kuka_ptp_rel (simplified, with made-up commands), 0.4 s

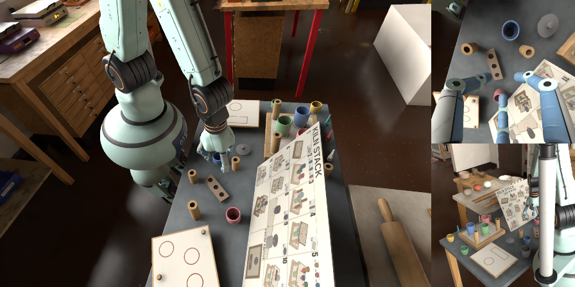R joints 29 15 137 7 24 -36, 280 -159 147, 0 1 -100, 100 -1 0, 46, tips 0 -31 146, 27 15 147, -27 15 147. Torso joints 312. Base. Camera 386 -554 705, -18 62 -76, 98 18 -9

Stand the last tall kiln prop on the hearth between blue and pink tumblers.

PTP_REL {A1 15.47, A2 2.76, A3 -2.53, A4 2.52, A5 0.71, A6 -17.29}
GRIP(46.0)
